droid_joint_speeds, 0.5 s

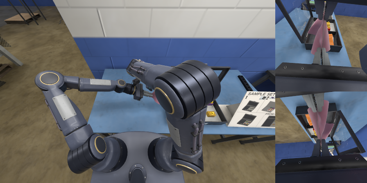R joints -66 43 -43 97 -30 84 -53, 403 -145 284, -1 -72 -69, 100 -1 0, 3. L joints 25 55 53 114 9 17 -90, 402 -90 203, 0 -90 -43, -100 1 0, 2. Torso joints 590. Base. Head 0 54. Camera 46 1 743, 58 0 -81, 0 -100 0

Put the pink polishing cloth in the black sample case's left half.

[-0.04, 0.19, -0.01, -0.04, -0.09, 0.12, 0.06, 1.00, 0.21, 0.39, 0.17, 0.00, -0.06, -0.08, -0.22, 1.00, 0.000, 0.000, 0.000, 0.000, 0.00, 0.00]
